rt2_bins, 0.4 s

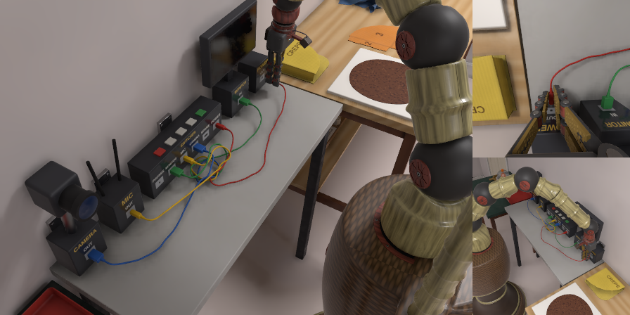R 590 -400 58, 8 1 -100, 0 100 1, 11. Base. Camera 49 683 910, 38 -60 -71, -85 -53 0

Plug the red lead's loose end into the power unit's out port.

0 135 127 127 128 128 128 255 128 128 128
